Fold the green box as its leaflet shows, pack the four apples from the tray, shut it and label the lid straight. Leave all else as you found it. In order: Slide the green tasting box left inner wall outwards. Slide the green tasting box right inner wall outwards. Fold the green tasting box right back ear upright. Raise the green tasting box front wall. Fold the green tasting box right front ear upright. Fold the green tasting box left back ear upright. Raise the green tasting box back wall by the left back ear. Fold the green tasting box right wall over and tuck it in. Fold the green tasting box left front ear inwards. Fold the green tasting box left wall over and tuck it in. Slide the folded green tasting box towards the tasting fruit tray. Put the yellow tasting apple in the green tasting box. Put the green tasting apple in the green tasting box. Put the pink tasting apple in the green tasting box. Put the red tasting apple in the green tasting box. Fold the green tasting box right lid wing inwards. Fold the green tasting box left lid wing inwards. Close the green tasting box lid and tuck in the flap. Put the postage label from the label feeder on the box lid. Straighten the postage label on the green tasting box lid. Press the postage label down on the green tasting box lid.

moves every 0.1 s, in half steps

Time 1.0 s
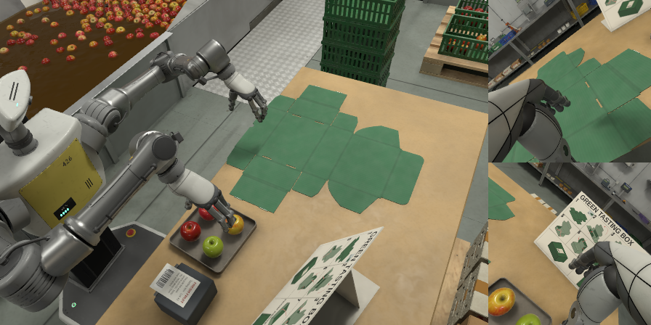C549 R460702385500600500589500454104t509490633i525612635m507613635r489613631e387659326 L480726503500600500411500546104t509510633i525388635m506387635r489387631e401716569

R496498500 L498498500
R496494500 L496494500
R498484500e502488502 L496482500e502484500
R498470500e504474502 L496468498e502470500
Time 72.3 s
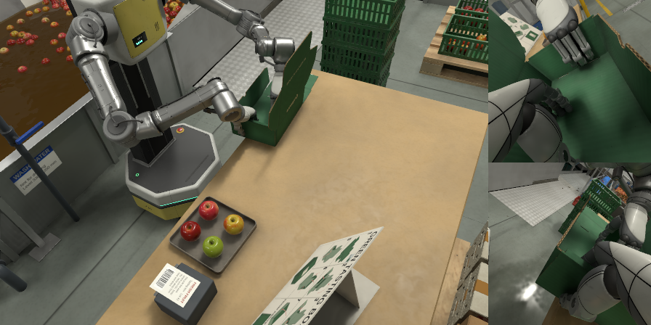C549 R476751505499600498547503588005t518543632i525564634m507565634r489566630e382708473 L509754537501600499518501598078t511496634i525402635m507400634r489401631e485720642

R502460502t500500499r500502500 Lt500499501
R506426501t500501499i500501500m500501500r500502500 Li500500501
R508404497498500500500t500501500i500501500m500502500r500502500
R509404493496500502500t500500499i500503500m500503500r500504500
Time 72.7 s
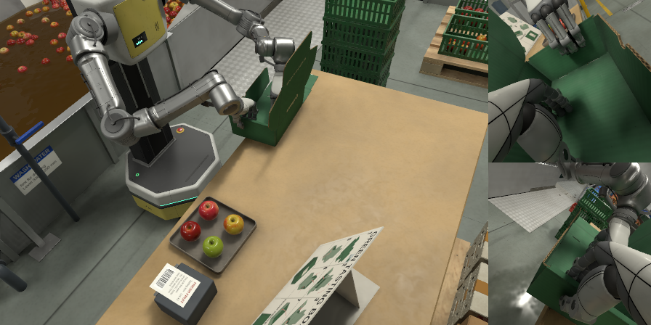C549 R477739505501600501546499589010t517540633i525565634m507566634r489568630e383703471 L509754537501600499518501598078t511496634i525402636m507400635r489401631e485720642

R511430473t499493500i500507500m500507500r500507501 Lt500499500
R512468457t498486501i500511501m500510501r500510501 Lt500495500i500503500m500503500
R508500463t498487502m500507501r500507501 Lt500493500i499505500m500504500
R502518482t498492501i500504501r500503500 Lt500493500i499504500
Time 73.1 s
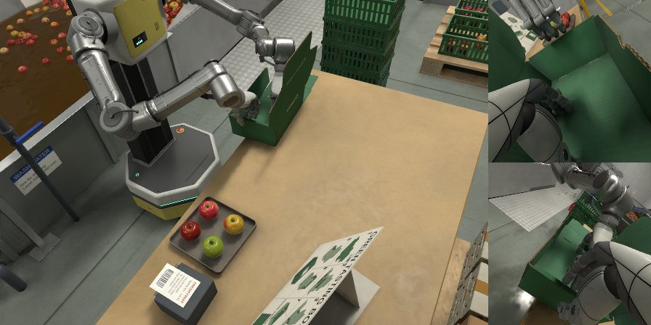C549 R479730499500600500546500589031t515529633i525576635m507576635r489577631e386696469 L509754537500600499518501598078t511496634i525402636m507400635r489401631e485720642

R497526494t499496501 Lt500495500i499503500
R497530494m500501501r500499500 Lt500496500i500502500m500502501
R497532494 Lt500498500i500502500
R497532494498500504500i499499501 Lt500499500
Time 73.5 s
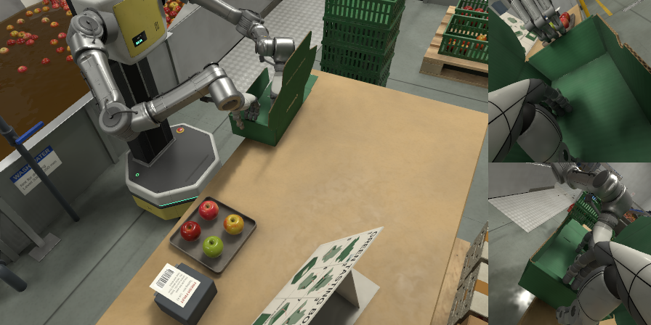C549 R479731498502600501546498589035t514525634i525577635m507576634r489577631e385697469 L509754538501600499518501598077t511494634i525402635m507400635r489401631e485719642

Rm500502502 Lt499500500i500501500
hold
R498530496 Lt500501500
R498528496 Lm500502500
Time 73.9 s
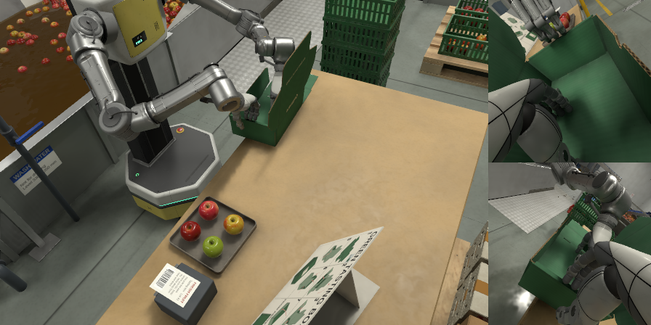C549 R479731498502600502546498589036t514525634i525577635m506576634r489577631e385698469 L509754538501600499518501598077t511495634i525402635m507400635r489401631e485720641

R500510498m500502503
R500488500
R502478504 Li500499501m500501501
R501474506 Li500499500
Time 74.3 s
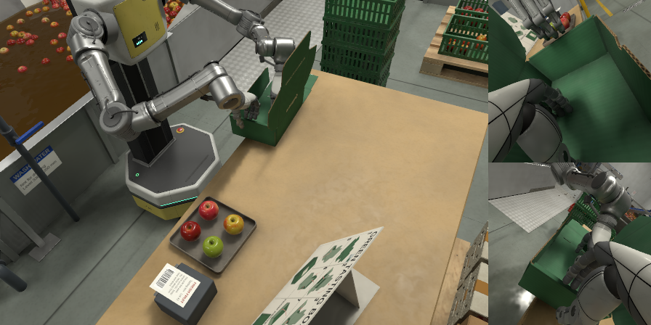C549 R479728498500600500546500589036t514525634i524576636m506578637r489577631e386696469 L509754537500600499518501598077t511496633i525403635m507401634r489401631e485720642

R501482506m500499499
Rm500499498
hold
Ri500500499
R500500502500502500500t500499500i500501500r500501500 L499520506t500500501
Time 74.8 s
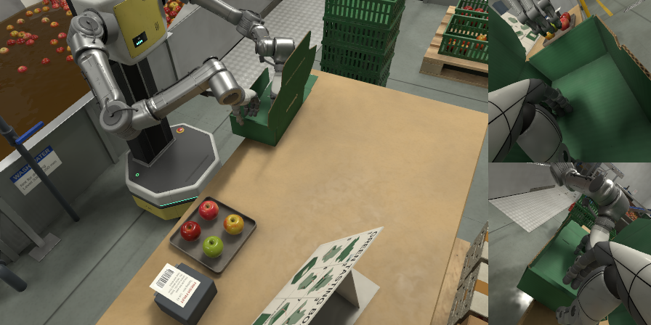C549 R479726498500600500546501589036t514525634i524576636m506577635r489577631e386695469 L509754537500600499518501598077t511496633i525403635m507401635r489401631e485720642

R507492509498514500500t499496500i500505500m500504500r500504500 L499500506t499503501i500496501m500497501r500497500
R514482518498528500500t499493500i500508500m500507500r500508500 L499474506t498509501i500490501m500491501r500491500
R516474524496534500500t498490500i500510500m500510500r500510500e498490496 L500432504t498513499i500490500m500489500r500488500
R513472527496536498500t498489500i500510500m500510500r500511500 L496394502498500500500t498510499i500490499m500490500r500489500
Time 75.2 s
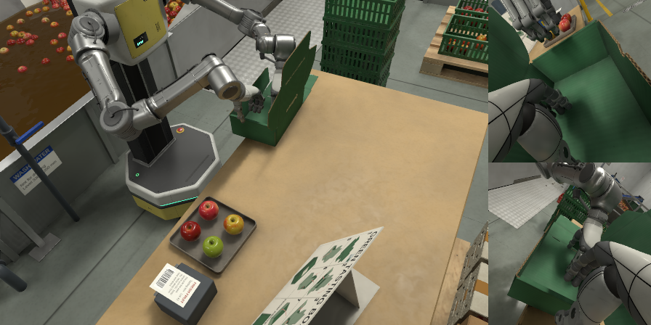C549 R482724501499600498560502580050t513518634i524584636m506584635r489585631e386694468 L509748538500600500517500598095t510505634i525393636m507393636r489393631e486717642

R511472527496536498500t498489500i500511500m500511500r500511500 L492378503490500499500r500494500
R514476525496536498500t498489500i500511500m500511500r500511500 L489384505482500498500
R518484526498536498500t498489499i500511500m500511500r500510500 L486396515474498499500
R521494530500536498500t499491499i500509500m500509500r500509500 L479412526470498503500
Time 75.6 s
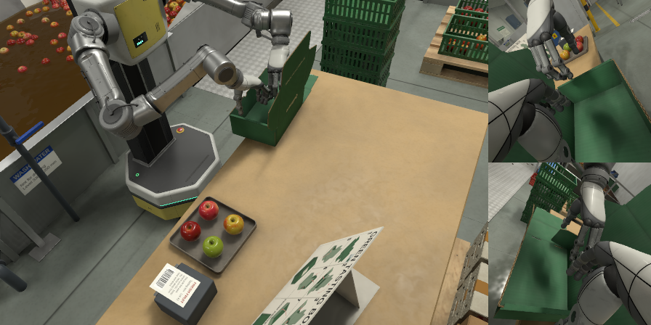C549 R485719506500600496579503561078t511504634i525598636m506598635r489599631e387693468 L507724538501599488517512598104t509510633i525387635m507387636r489387631e490711645

R523510536500536498500 L469444551471502513500
R524526541502536498500 L458476576474504522500
R524546541504532496500 L452500596477506528500
R523562534506526497500 L450512604479506530500
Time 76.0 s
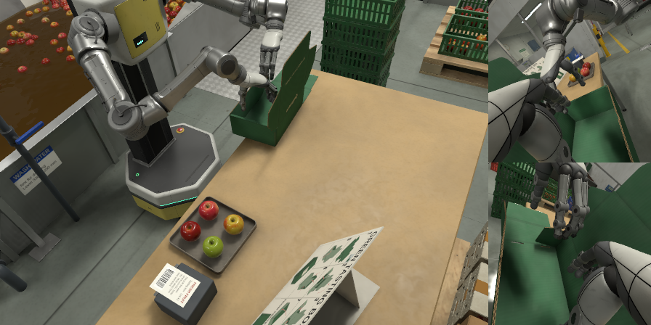C549 R491724514500600498592501539089t510499633i525604636m506603635r489604631e390699473 L499716552489594469516532593104t509510633i525387635m507387636r489387631e485719662

R516578524504518498500 L450520602479506530500
R509590515502512498500 L452524594479504526500
R501598508 L463536573482500516500
R498598502500502498500 L473546550484494502500
